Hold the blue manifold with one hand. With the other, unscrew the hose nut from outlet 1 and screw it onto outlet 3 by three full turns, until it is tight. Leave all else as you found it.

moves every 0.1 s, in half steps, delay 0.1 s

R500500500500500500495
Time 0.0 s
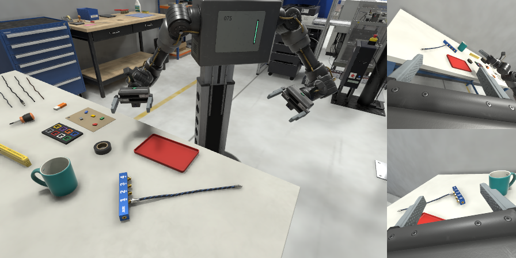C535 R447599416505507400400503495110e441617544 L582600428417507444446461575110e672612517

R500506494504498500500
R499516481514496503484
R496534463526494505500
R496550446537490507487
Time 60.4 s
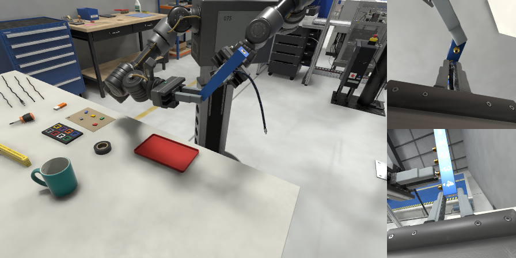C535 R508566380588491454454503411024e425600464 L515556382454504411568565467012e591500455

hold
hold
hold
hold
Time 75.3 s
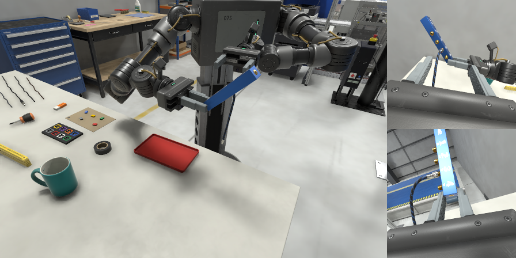C535 R512571372580511441440510421024e428596457 L526555403454504411411500546075e627554445

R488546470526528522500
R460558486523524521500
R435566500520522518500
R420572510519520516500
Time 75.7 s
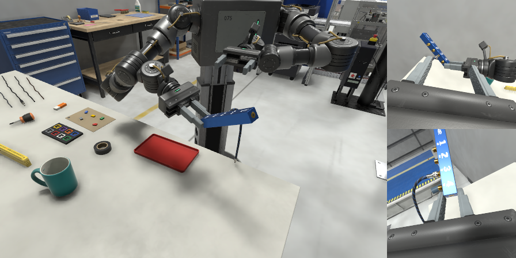C535 R506582368565532431425512435024e425592456 L526555403454504411411500546075e627554445

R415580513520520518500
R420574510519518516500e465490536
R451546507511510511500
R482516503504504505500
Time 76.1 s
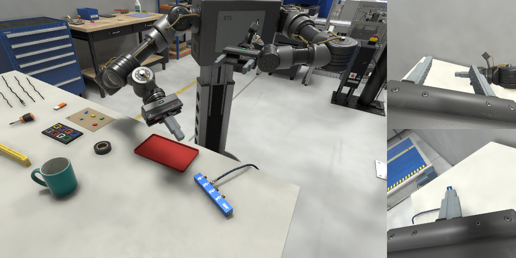C535 R491595370554546429418512445000e418590463 L526555403454504411411500546075e627554445

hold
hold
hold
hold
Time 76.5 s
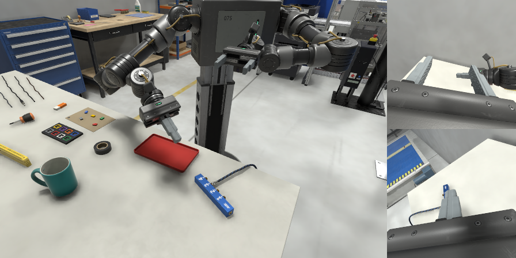C535 R491595370553546429417511445000e418589462 L526555403454504411411500546075e627554445

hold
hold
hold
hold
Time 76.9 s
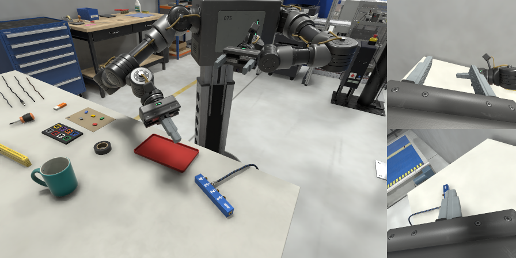C535 R491595370553546429417511445000e418589462 L526555403454504411411500546075e627554445

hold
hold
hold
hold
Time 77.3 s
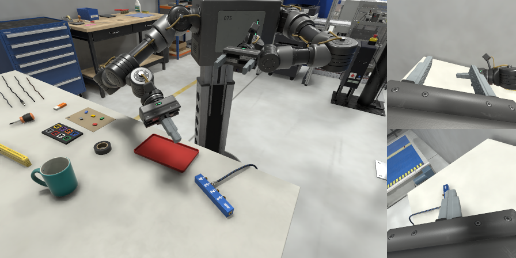C535 R491595370553546429417511445000e418589462 L526555403454504411411500546075e627554445

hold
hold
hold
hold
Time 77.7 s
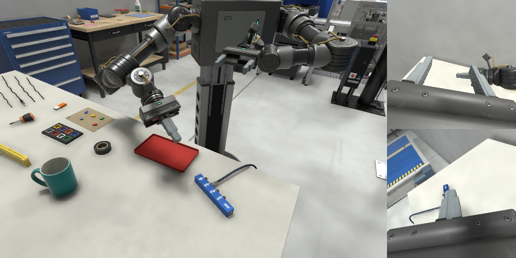C535 R491595370553546429417511445000e418589462 L526555403454504411411500546075e627554445

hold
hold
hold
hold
